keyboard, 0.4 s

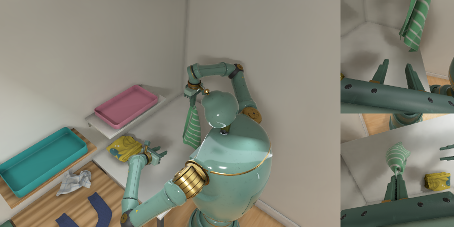R 135 932 1110, 1 100 0, -66 0 -75, 3. L -34 1144 950, 60 39 70, 76 0 -65, 41. Base. Camera 2106, 1 67 74, 100 -1 0

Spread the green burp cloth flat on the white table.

R> x3 L> d27 f6 w28 i2 l1 x8
